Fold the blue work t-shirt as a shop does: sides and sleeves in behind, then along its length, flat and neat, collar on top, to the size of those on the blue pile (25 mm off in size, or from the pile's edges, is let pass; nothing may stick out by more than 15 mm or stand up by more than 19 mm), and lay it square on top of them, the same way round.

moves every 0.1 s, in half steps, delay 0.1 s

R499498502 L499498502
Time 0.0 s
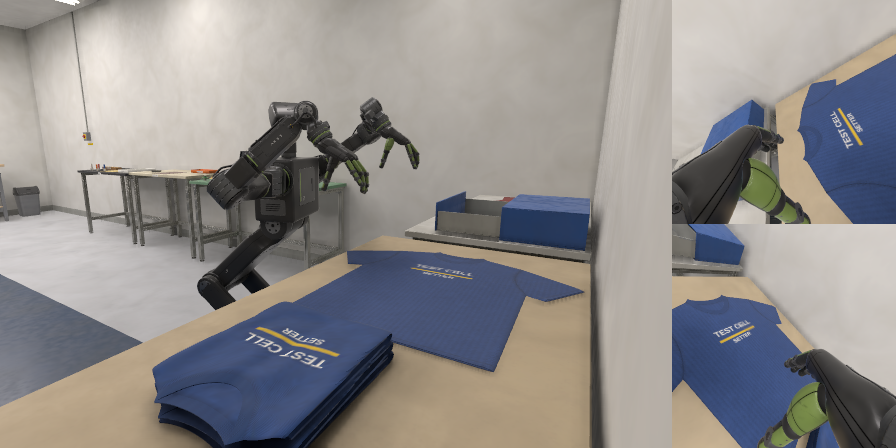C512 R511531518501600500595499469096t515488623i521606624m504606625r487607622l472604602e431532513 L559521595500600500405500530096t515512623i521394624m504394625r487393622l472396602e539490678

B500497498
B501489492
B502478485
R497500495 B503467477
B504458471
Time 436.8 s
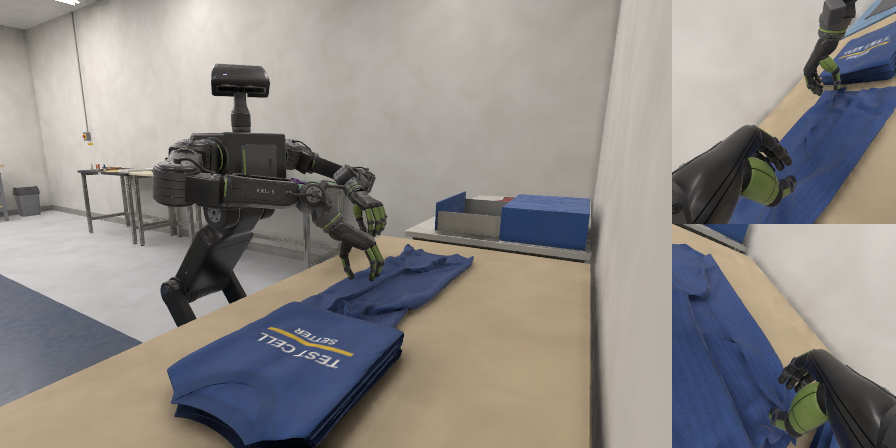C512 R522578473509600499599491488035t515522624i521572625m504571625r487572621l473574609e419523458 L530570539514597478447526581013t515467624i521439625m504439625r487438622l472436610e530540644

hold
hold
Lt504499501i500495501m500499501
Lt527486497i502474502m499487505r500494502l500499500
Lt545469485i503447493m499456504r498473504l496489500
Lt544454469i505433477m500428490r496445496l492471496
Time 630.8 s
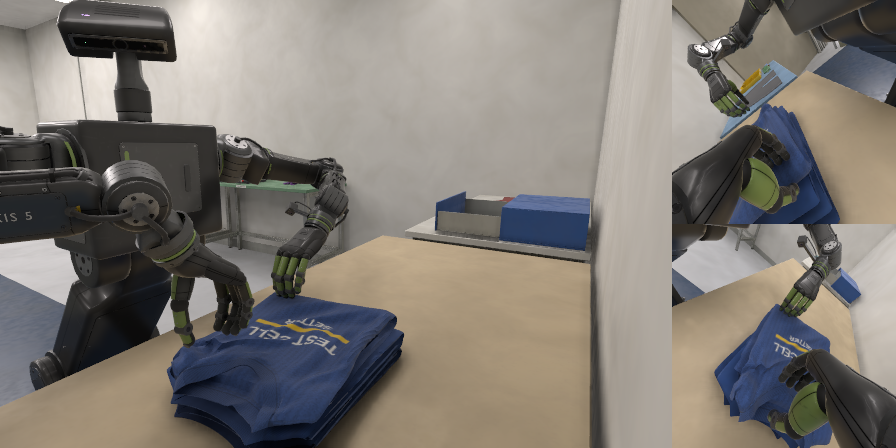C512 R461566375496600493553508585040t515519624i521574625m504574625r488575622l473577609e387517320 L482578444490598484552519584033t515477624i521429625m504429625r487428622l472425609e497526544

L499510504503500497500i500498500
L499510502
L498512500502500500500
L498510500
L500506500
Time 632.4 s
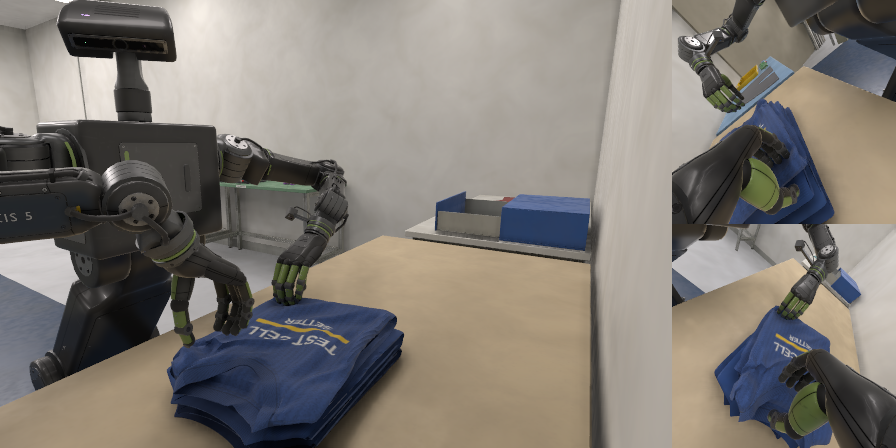C512 R462566375496600493553508585040t515519624i521574625m504574625r488575622l473577609e387517320 L482582445491599487552516584037t515479624i522427626m504427626r487426622l472425609e497527544

L495500495498500500500i499507500m500505500r500506500l501505500
L495500495494500501500t500496500i499505500m500504500r500506500l501505500
L495500497495500503500i500505500m500504500r500506500l500505500
L497498497495500503500t500496500i500506500m500505500r500506500l500505500
L495498497493500504500t500496500i500506500m500504500r500506500l500505500
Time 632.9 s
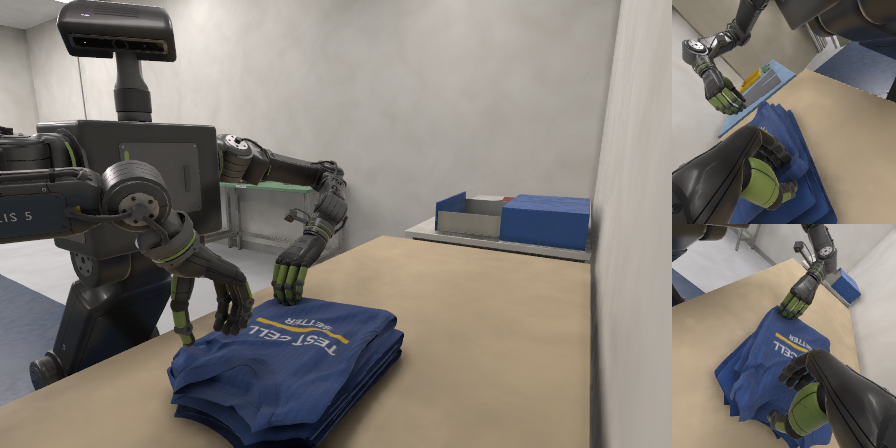C512 R461566375496600493553508585040t515519624i521574625m504574625r487575622l473577609e387517320 L481582443489598483552520583022t515473624i521436626m504435625r487435622l472434609e497528544

L495500497491500504500t500496500i500506500m500504500r500506500l500505500
L495500497491500506500t500495500i500507499m500504500r500506500l500505500
L495500497491500506500t501495500i500507499m500504500r500506499l500505500e499496502
L495500497493500504500t501494500i500507500m500504501r500506499l500505500
L497498497t501493500i500506500m500504501r500506500l500505500
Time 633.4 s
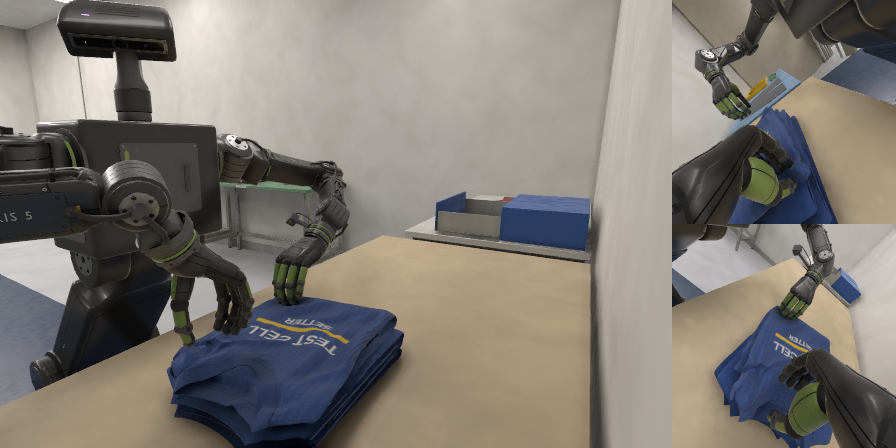C512 R462566375496600493553508585040t515519624i521574625m504574625r487575622l473577609e387517320 L480582442485596475550529581011t515469625i521444626m504442625r487445622l472442609e496527545

Lt500494499i500508499m500505500r500505500l500505500
L497500497t500497499i500508498m500507499r500506500l500505500
Lm500507499r500505499l501506500
Li499503499m500507499
L498500500m500507499
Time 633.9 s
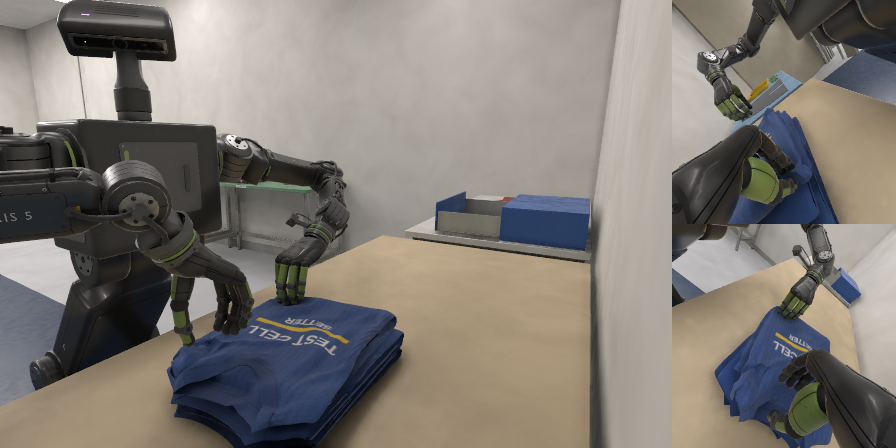C512 R461566375496600493553508585040t515519624i521574625m504574625r488575622l473577609e387517320 L480582441484596475550529581008t515471626i522449626m504447627r487452622l472450609e496528544

Lt501481495i499509497m501505497
Lt503469489i498516493m501507495
Lt504461483i498520491m501509494
Lm501510494
Lt503463483m501510495
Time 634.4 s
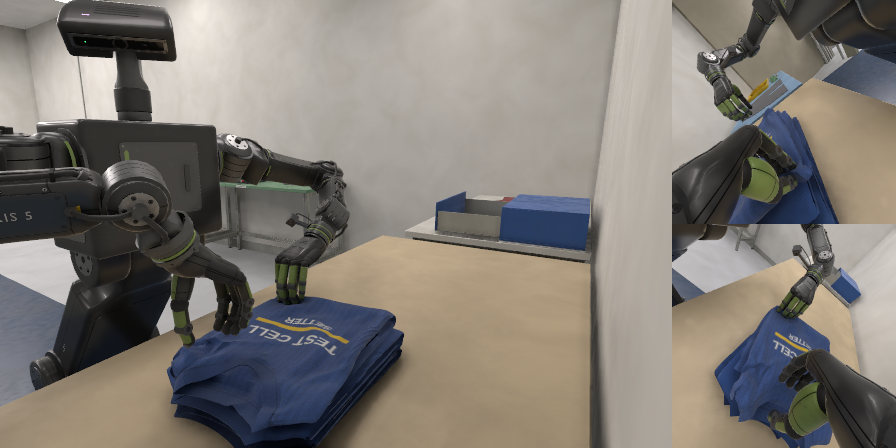C512 R461566375496600493553508585040t515519624i521574625m504574625r488575622l473577609e387517320 L480582441484596475550529581002t515467625i522451625m504449625r487452621l473451609e496528544

Li497520490
Lm501510495
L500498500
L502494501
L503490503
L505492505
L505496505498500500500
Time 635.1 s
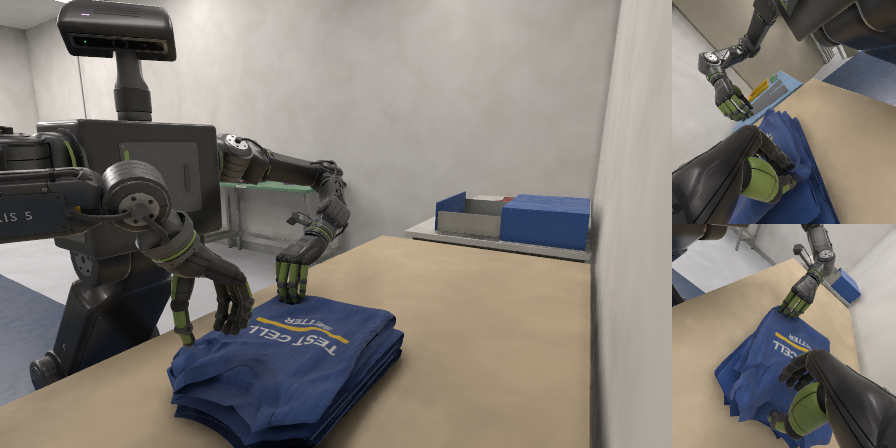C512 R461566375496600493553508585040t515519624i521574625m504574625r488575622l473577609e387517320 L481580442484596475550530581002t515466625i521450626m504449626r487452621l473451609e496527545

L505498505
L507498504497500503500
L508498506
L508498506496500501500
L510498508496500501500i497521490
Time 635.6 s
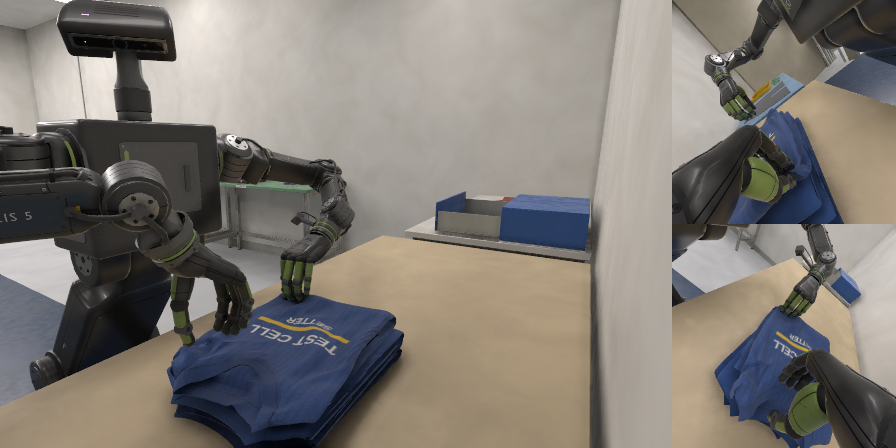C512 R461566375496600493553508585040t515519624i521574625m504574625r487575622l473577609e387517320 L483580443483595473550532580002t515466625i521450626m504449626r487452621l473451609e495527546

L510500508497500503500
L510500508497500503500
L510498508496500501500
L510498508496500501500
L508498506
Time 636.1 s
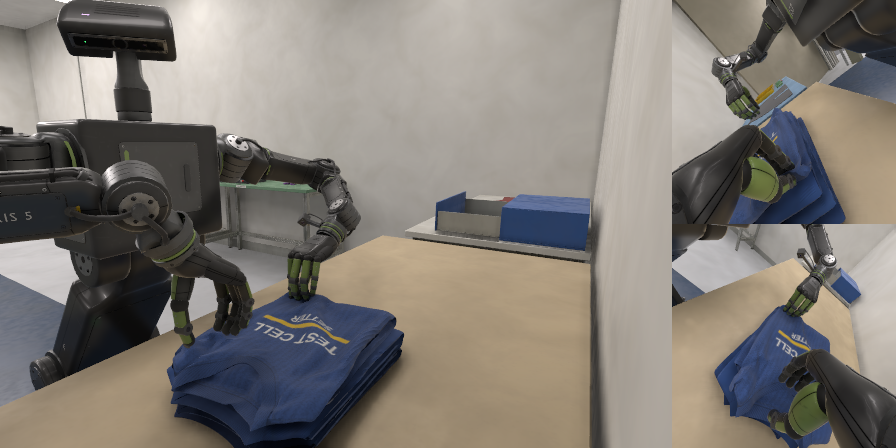C512 R462566375496600493553508585040t515519624i521574625m504574625r488575622l473577609e387517320 L486580445481593469549536579002t515466625i522450626m504449626r487452621l473451609e494526548

L505498503498500500500
L500498502
hold
hold
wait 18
L500500506502500500500t503467485i497518491m501509495r500499500l499498500
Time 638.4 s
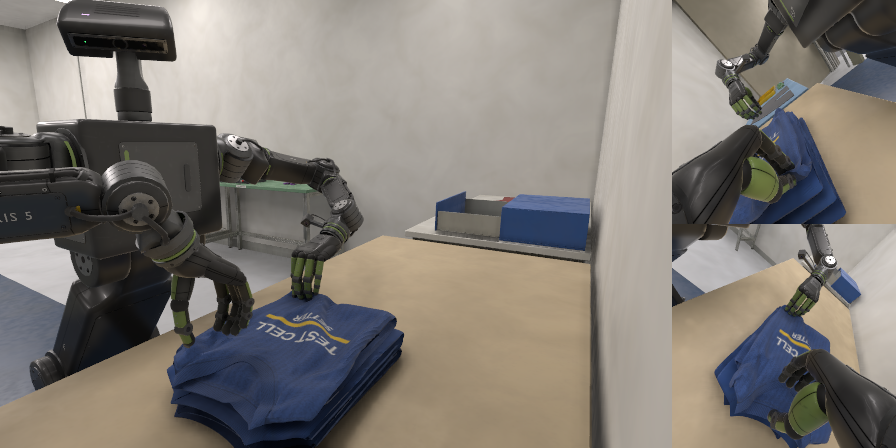C512 R462566375496600493553508585040t515519624i521574625m504574625r487575622l473577609e387517320 L487580445480593468549538579002t515466625i522450626m504449626r487452621l473451609e493526548

L503500512504500499500t501482493i499505497m500499498r500491501l498492501
L503498512505500497500t500501498i499489500m500486500r499484501l498484501
L502496508507500494500t499511500i499484500m500488499r500484500l500480500
L501496504509500494500t500514501i499484499m500486500r501491499
L501494504509500496500t500510501m500492500r501492499
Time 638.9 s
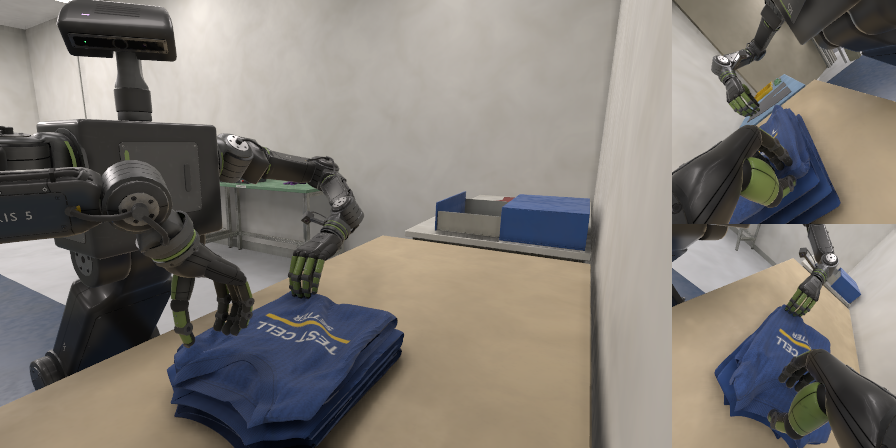C512 R461566375496600493553508585040t515519624i521574625m504574625r488575622l473577609e387517320 L488580447483595472550532580019t515470624i521437626m504436625r487436622l471433610e493525548

L499492504509500494500t500503500i500496500m500496500l501497499
L499490502511500493500
L499488502513500493500i500501500
L501484504513500493500
L502480501511502493500
